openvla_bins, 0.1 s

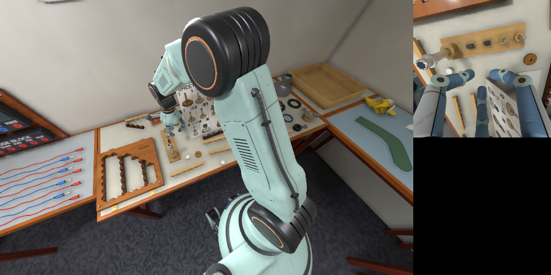R -163 -36 708, -1 56 83, 29 -79 54, 31, tips 0 -23 147, 20 12 147, -20 11 147. Base. Camera 693, 0 -55 -83

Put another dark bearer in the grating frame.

149 125 134 128 119 115 55 128 128 128 128 128 128 128 128 128 128 128 128
